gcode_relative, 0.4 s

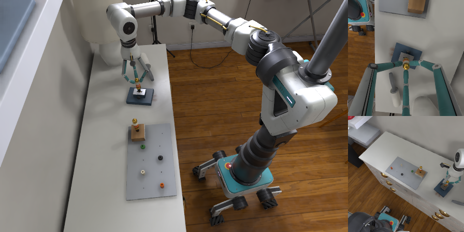R 523 -406 937, 0 0 -100, 85 -53 0, 23, tips 0 -18 200, 16 9 199, -15 9 200. Camera 533 337 1689, -14 -54 -83, -96 26 -1

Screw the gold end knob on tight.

G91 G1 X-0.5 Y0.1 Z-0.3 A-0.3 B0.1 C-12.1 S1.7
M100 (thumb) 0.0 4.9 0.0
M100 (index) -5.1 -3.2 -0.8
M100 (middle) 2.4 -1.3 0.0
